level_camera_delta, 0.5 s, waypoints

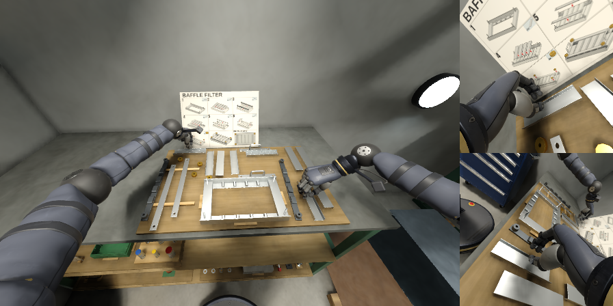R 295 496 338, -12 99 -1, -99 -12 -3, 12, tips 15 33 125, 24 60 126, 6 60 126, -10 40 66, -21 39 60. L -215 495 641, -1 99 12, 4 12 -99, 12, tips 15 -33 125, 24 -60 125, 6 -60 125, -10 -40 66, -22 -39 60. Base. Camera 1398, 0 65 76, 100 0 0

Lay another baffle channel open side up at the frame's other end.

R501522501500500500499t500500500i500500500m500500500r500500500l500500500 L500500500500500500499t500500499i500500500m500500500r500500500l501500500 B500500500
